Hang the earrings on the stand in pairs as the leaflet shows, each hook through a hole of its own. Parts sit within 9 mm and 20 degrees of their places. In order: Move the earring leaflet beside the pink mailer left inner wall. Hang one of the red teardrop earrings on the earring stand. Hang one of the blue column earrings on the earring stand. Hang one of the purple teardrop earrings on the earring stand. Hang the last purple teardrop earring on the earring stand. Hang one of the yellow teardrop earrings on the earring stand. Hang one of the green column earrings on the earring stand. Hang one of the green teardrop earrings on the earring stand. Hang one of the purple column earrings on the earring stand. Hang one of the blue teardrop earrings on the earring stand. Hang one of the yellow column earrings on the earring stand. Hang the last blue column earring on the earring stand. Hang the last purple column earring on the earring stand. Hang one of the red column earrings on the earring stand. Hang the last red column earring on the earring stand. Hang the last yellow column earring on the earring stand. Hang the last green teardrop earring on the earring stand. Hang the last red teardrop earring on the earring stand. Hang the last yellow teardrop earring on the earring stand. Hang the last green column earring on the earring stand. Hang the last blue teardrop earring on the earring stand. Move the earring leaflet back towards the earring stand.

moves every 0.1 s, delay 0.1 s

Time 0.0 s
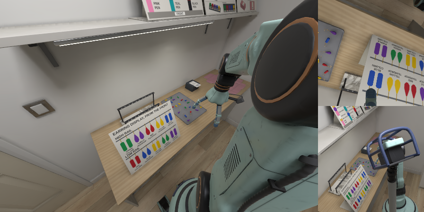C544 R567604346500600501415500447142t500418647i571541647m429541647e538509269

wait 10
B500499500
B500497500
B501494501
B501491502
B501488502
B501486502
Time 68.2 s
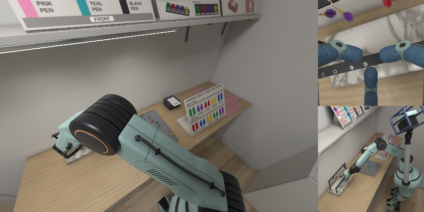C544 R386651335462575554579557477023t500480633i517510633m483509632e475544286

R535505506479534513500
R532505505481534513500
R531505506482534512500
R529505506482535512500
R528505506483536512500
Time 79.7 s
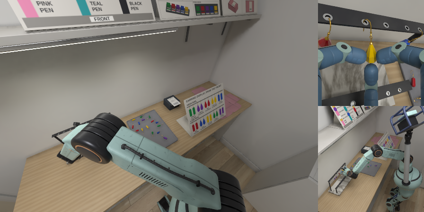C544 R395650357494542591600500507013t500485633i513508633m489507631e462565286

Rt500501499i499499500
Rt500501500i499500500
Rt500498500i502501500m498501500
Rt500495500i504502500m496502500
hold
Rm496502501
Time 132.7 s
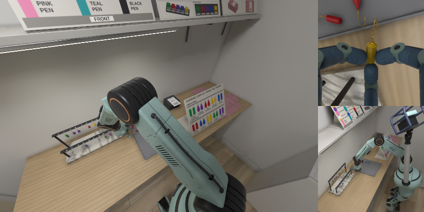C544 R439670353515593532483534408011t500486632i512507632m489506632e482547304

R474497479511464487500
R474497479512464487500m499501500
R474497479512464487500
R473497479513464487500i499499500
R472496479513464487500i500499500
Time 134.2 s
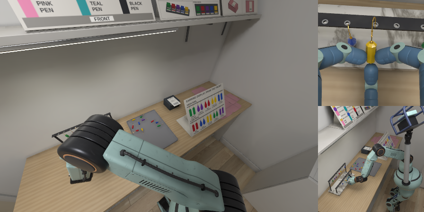C544 R388667327455554571589537527011t500486632i512507633m489507632e463559279

hold
Ri499498499
Rt500501499
R500501501i500498500m499500501
R499503502
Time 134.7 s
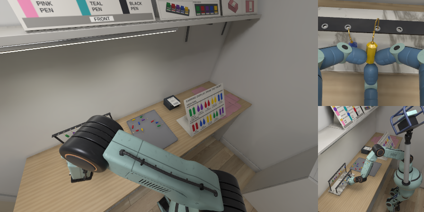C544 R387668328455553572588538528010t500486633i511507632m490506631e462560280

R498504504i500499500m499501501
R497504504
R498504503
R499504502
R499503502
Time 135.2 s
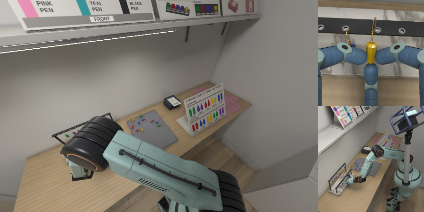C544 R386670330455553572588538527011t500486632i512507633m489506632e462562281

hold
Rt500500501
hold
Rt500500499
Rt500500499
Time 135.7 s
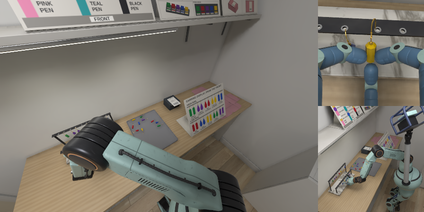C544 R386670331455553572588538528011t500486633i512507633m489507632e461563281

R501498499
R502497498
R502499499
R502502501t500501500
R501503502i499499499
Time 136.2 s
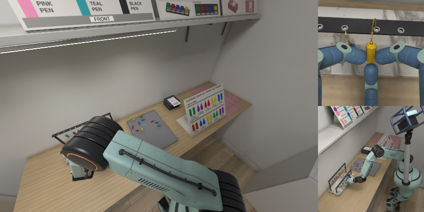C544 R387670330455553572588538528011t500486632i512507633m489507632e462562281

R499503502
R499502502
hold
hold
hold
R500502499
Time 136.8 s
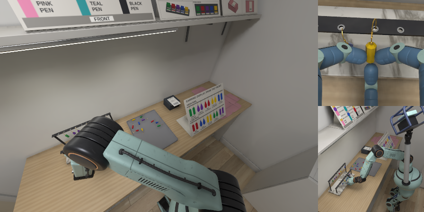C544 R387671331455553572588538527011t500486633i512507633m489507632e461563282

R500503498
R501504499
R502504499i500499500
R501503500
hold
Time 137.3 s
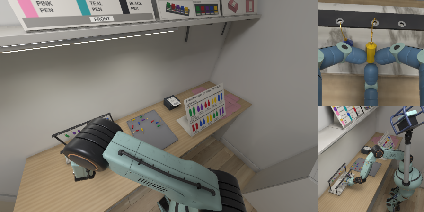C544 R387672331455553572588538527011t500486633i512507633m489507632e461564282

hold
hold
hold
Ri499500500
Rt500498500i502501500m498501500
Rt500495500i504502500m496502500
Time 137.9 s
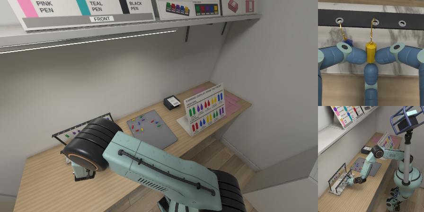C544 R387673331455553572588538527011t500486633i512507633m489507632e461564282

Rt500494500i506503500m495503500
hold
Rm497502501
hold
R505497496499501500500
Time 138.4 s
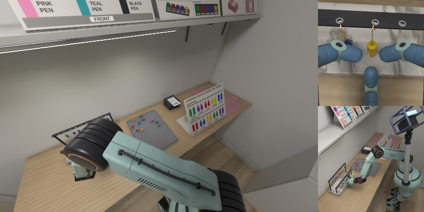C544 R387673331455553572588538527024t500480633i518510633m484510632e461564282

R514491489498502500500
R523486486493509505500
R529485490486521513500
R530486495484529519500
R528488499484532521500i499500500
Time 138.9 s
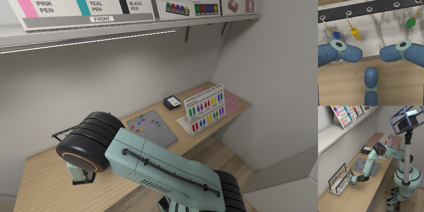C544 R398667326463558572585552502024t500480633i518510633m483510633e464556279

R525491502485532521500
R523493504486533521500
R522493505488534522500
R520494506489535522500
R519495507490535522500
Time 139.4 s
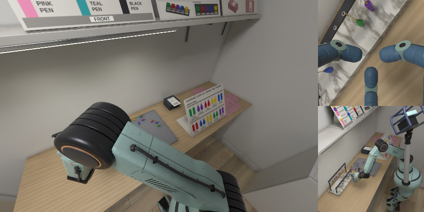C544 R412662327482566573540573444024t500480633i517510633m483510633e470548278

R517496508491534522500
R517496509493534521500
R516496509493535521500
R515497509494535521500
R515498510495535520500
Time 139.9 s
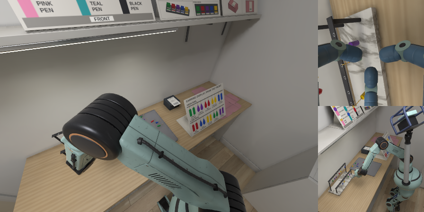C544 R422660331500574568466564431024t500480633i517510633m483510633e473544281

R514498511496536520500
R513498511497536520500
R513499511498536519500
R513499512498537519500
R512499512499536518500
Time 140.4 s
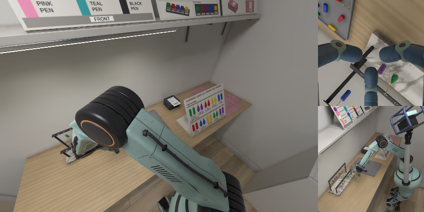C544 R430660337515581557411536473024t500480633i517510633m483510633e476543286

R512499513499537518500
R512500513500537517500
R511501514501537516500
R511502514501538516500
R510501515501538515500
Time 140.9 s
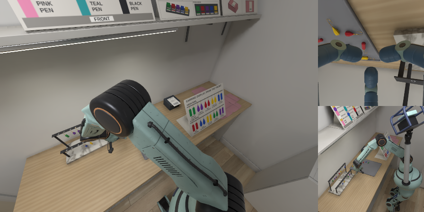C544 R436660344523587543409504541024t500480633i517510633m483510633e479543293

R510501515502538514500
R510502515502539514500
R510502516502539513500
R510502517503539512500
R510502517503539512500
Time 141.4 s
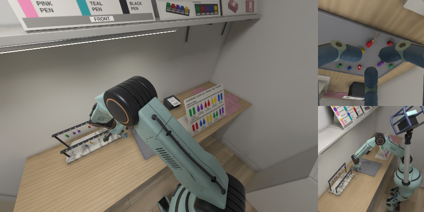C544 R442661352526593528463483592024t500480633i517510633m483510633e482545301

R510503517503539511500
R510503518503539510500
R510504518503540509500
R509504519503540509500
R509505521503540508500
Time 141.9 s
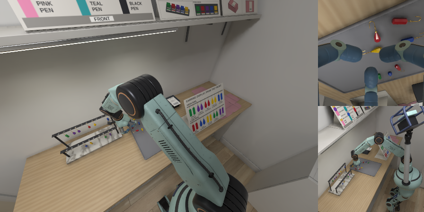C544 R448663363522597513548478585024t500480633i517510633m483510633e487548310

R511506522503540507500
R511507523503541507500
R511509525503541507500
R511511527502540506500
R510513528502537505500
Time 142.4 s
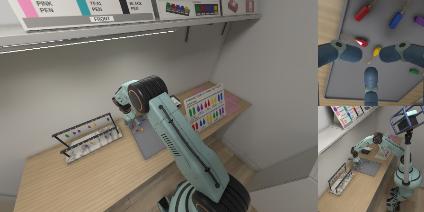C544 R453667374516599503593484533024t500480633i517510633m483510633e491553318

R510515528502531504500
R508516522502520502500
R505515514501509501500
R501511507
hold
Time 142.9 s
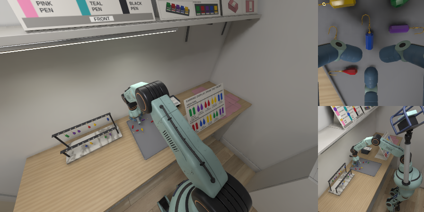C544 R457675386511599499599489493024t500480633i517510633m483510633e493564328

hold
R501500500
hold
R501505497500501501500
R502512492498502504500
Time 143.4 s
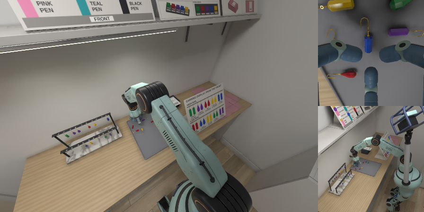C544 R457675386511599500599489493024t500480633i517510633m483510633e493564328

R503517491498502504500
R502517496499501502500
R500514499
R500508500
R497503498
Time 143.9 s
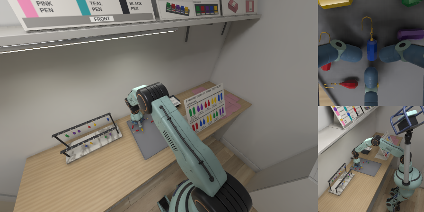C544 R458684383507600497599493491024t500480633i517510633m483510633e494567329

R493499496
R492497496
hold
hold
hold
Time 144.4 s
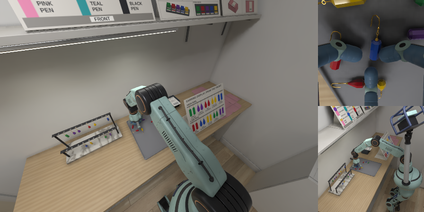C544 R456683382507600498599493491024t500480633i517510633m483510633e492567328

hold
Rt500501500i499499500m501499500
R502502501t500505500i495497500m504497500
R504503503t500505500
Rt500505500m504498500
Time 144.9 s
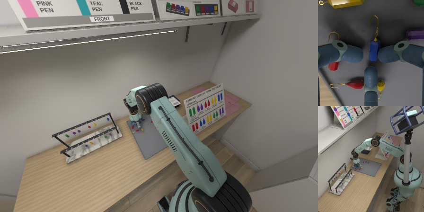C544 R456684383507600497599493491017t500483633i514508633m486508633e493567329

Rt500501499i497498498m503499498
Rt500501499i497498498m503498498
Rt500501500i500499500m501500500
R500501500t500501499i498499499m501499499
Rm501499499
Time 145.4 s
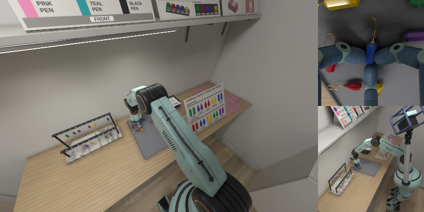C544 R457684383507600497599493491012t500485632i512507633m489507632e493567329

R500500500t500502499i497498498m502499499
hold
R500498500
R498489498501499502500
R494478496502499506500i499498499
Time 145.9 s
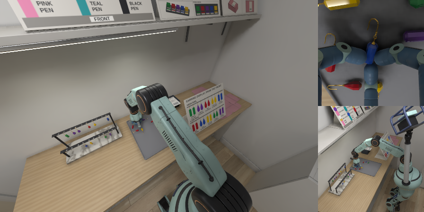C544 R457683383507600498599493491010t500485632i511507632m490506631e493567329

R486470491503499517500
R478469486506498526500t500501499
R474472483514496526500t500501500m499500501
R472477482521495521500i500498500
R472481481527495512500
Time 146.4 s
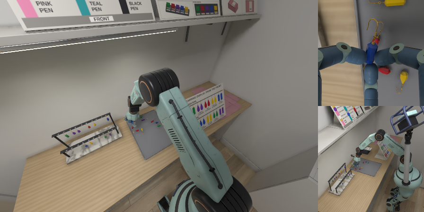C544 R445668377471595513596529499010t500485632i511507632m490506631e499548320

R472483480532496505500
R472484480534494501500t500500499i500499499m499501500
R472484481534493498500
R472484482533497493500
R472484482533503488500
